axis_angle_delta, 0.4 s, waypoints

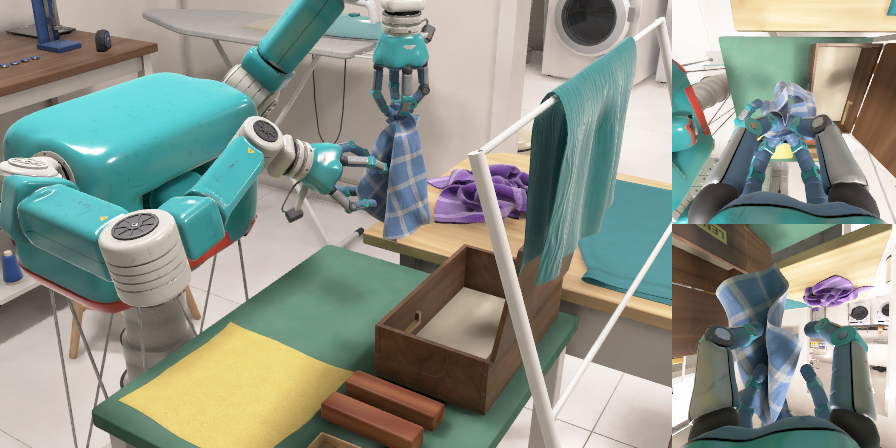R 426 105 231, 49 75 -44, -42 64 64, 62, tips 0 -38 123, 38 0 123, 0 38 123, -38 0 123. L 459 143 345, 0 0 -100, 72 70 0, 8, tips 0 10 122, 7 0 122, 0 -11 122, -9 0 122. Base. Camera 1025 -934 737, -48 76 -44, 85 53 -1

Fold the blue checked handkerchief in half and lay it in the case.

right position: 0.1 0.1 0.0; gripper: 5.4; thumb: 0.0 0.5 0.0; index: -0.5 0.0 0.0; middle: 0.0 -0.5 0.0; ring: 0.5 0.0 0.0
left position: 0.0 0.0 0.0; gripper: 0.0; thumb: 0.0 -2.0 -1.4; index: -2.7 0.0 -2.2; middle: 0.0 2.7 -2.1; ring: 2.8 0.0 -2.3
base: 0.0 0.0 0.0
